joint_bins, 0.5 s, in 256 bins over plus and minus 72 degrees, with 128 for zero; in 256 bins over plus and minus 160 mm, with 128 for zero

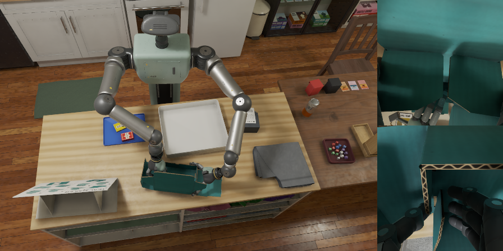R joints 103 11 -119 85 -60 -7 79, 648 -47 38, 37 -2 -93, 7 100 1, 22, tips 0 -21 145, 23 19 146, 0 19 147, -23 19 147. L joints 91 34 -120 60 -29 56 -43, 663 154 39, -6 -75 -66, 100 -8 0, 126, tips 0 88 137, 23 -77 145, 0 -83 140, -23 -84 139. Torso joints 684. Base. Camera 1189 32 1584, -49 7 -87, 6 100 4

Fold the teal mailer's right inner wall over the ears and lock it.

143 156 140 153 129 140 129 76 128 124 128 128 132 128 128 133 128 128 132 128 128 128 128 128 128 128 128 255 128 128 128 128 128 128 128 129 128 128 129 128 129 128 128 128
